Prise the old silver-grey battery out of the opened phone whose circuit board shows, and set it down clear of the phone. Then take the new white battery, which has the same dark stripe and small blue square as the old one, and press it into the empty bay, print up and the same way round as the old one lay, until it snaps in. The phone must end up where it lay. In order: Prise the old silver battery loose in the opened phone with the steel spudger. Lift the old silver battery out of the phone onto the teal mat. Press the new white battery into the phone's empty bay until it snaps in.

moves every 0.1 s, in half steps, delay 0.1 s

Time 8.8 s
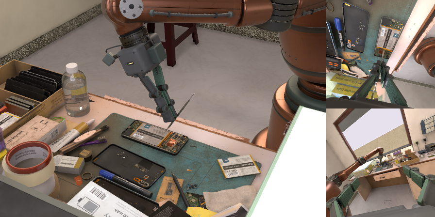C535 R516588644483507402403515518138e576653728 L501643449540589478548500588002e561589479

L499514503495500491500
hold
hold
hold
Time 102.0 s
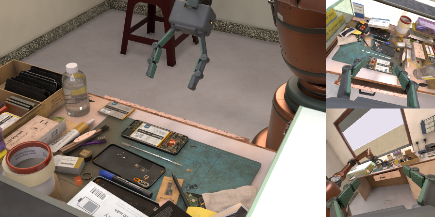C535 R516588644483507402403515518138e576653728 L503628464467574441412499548100e600581459

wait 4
L499498498
hold
hold
hold
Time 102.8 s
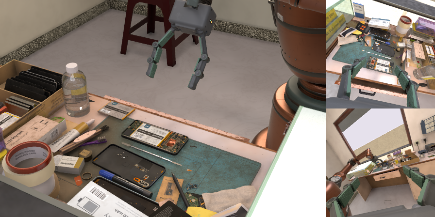C535 R516588644483507402403515518138e576653728 L503627464467574441412499548100e600581459

hold
hold
hold
hold
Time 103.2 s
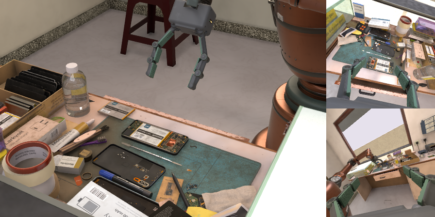C535 R516588644483507402403515518138e576653728 L503627464467574441412499548100e600581459

hold
hold
hold
hold
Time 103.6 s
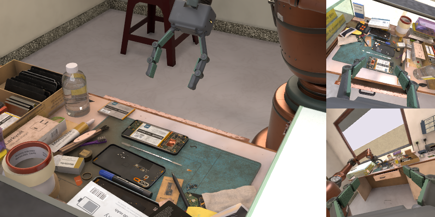C535 R516588644483507402403515518138e576653728 L503627464467574441412499548100e600581459

done
